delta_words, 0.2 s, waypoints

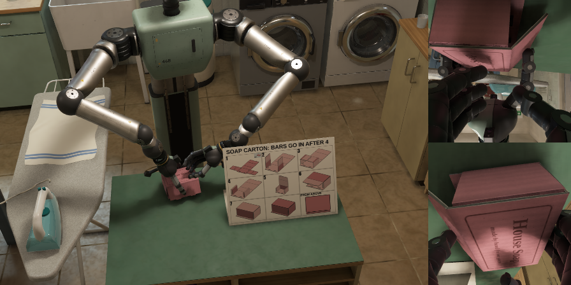R -205 1513 1518, 34 92 19, -31 -8 95, 105, tips 0 -62 145, 23 60 147, 0 60 147, -23 61 147. L -153 1458 1511, -83 53 -18, 22 1 -98, 30, tips 0 25 145, 23 -23 147, 0 -23 147, -23 -23 147. Base. Camera 1561, -3 66 75, 100 4 0

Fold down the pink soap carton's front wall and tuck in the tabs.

R left 2 away 3 tipaway 0 close 16t500506501i500498500m500497500r500496500 L right 0 tipaway 0 open 1t500499499i500500500m500500499r500500499 B500500500
